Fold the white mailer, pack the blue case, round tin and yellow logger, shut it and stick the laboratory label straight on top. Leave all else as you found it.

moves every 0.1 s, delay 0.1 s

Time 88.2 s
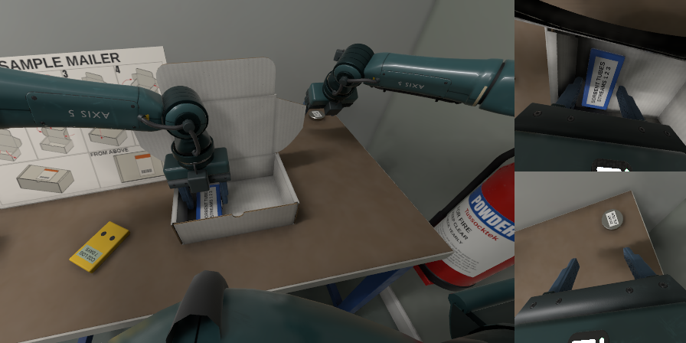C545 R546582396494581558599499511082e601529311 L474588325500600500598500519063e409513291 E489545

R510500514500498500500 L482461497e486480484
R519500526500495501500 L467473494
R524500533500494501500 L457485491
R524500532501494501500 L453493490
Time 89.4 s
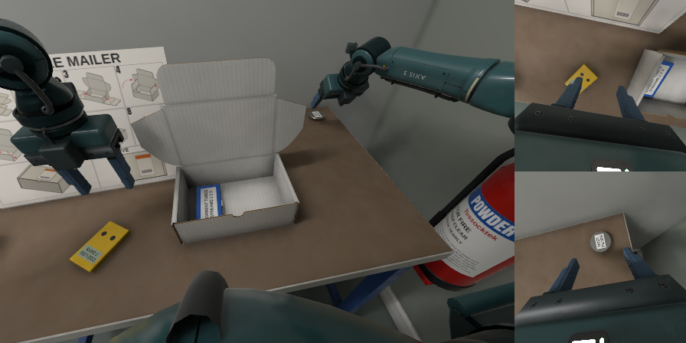C545 R556582410489581558598500519082e599531313 L434571316500600500598500519063e381512264 E489545

L500500500
hold
R500499500
R500498499
hold
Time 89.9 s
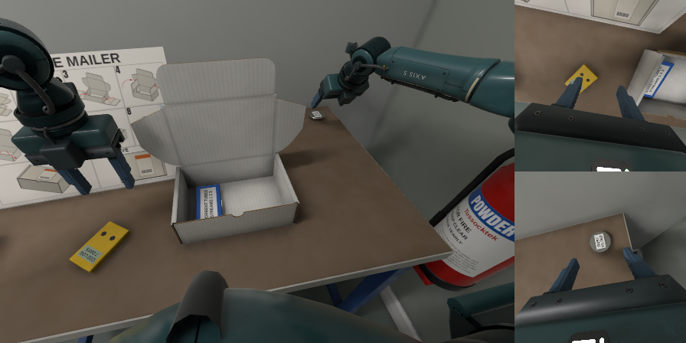C545 R556581410489581558598500519082e599531313 L434571316500600500598500519063e381512264 E489545

hold
hold
R497512515
R494524528
R493535532
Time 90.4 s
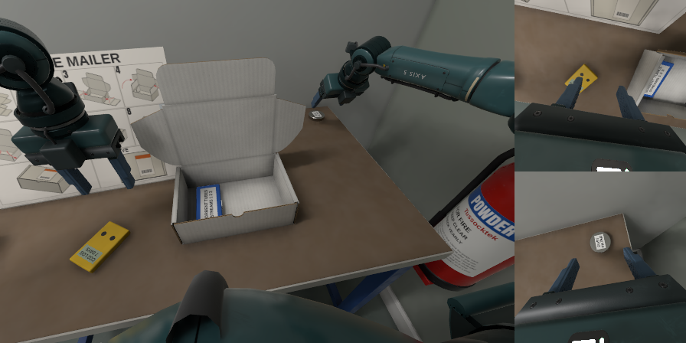C545 R555584414489581558598500519082e593534317 L434571316500600500598500519063e381512264 E489545

R495535527
R497529516
R499520506
R500510501
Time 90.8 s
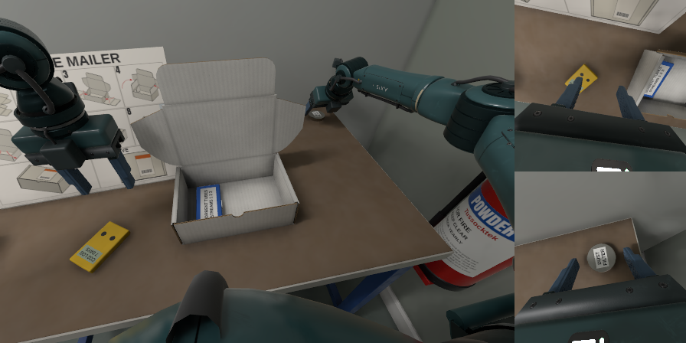C545 R554596423489581558598500520082e584540321 L434571316500600500598500519063e381512264 E489545

hold
R500501500
R500501500500500500460
hold
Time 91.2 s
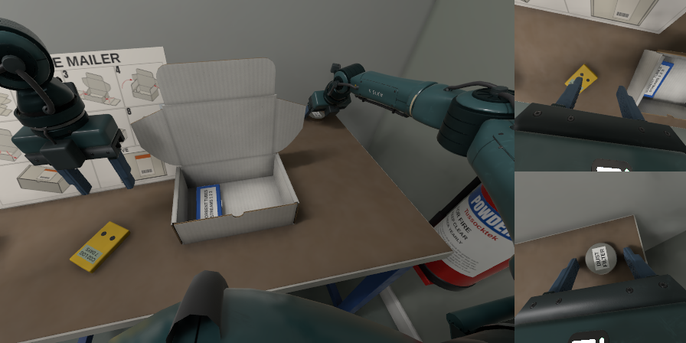C545 R554598423489581558598500519082e583541321 L434571316500600500598500519063e381512264 E489545

R500500500
hold
hold
hold
hold
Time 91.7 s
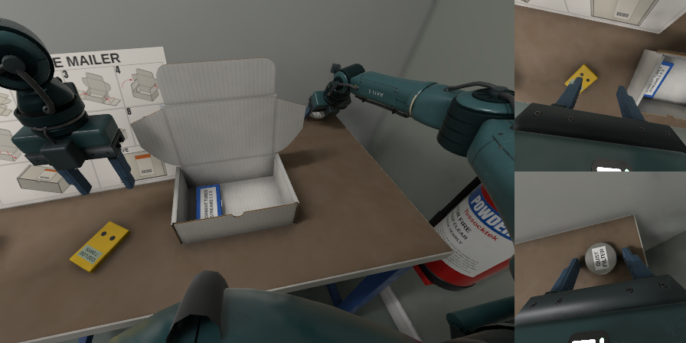C545 R554598423489581558598500519073e583541321 L434571316500600500598500519063e381512264 E489545

hold
hold
hold
R500499500
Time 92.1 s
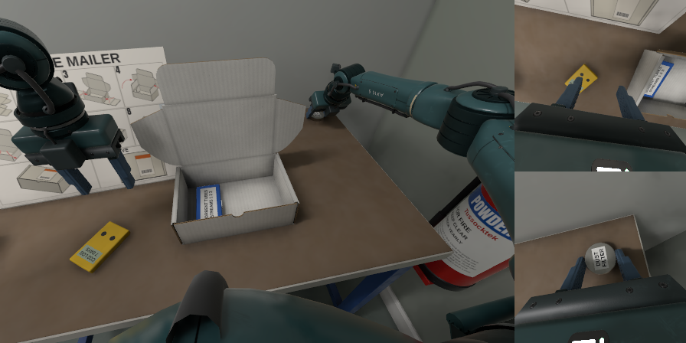C545 R554598423489581558598500519054e583541321 L434571316500600500598500519063e381512264 E489545

R500494500
R500487500
R500475500
R500468499
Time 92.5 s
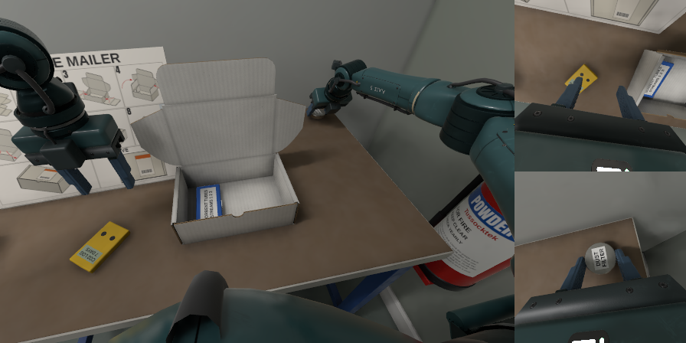C545 R554593423489581558598500519054e584539321 L434571316500600500598500519063e381512264 E489545

R500476499
R500491500
hold
hold
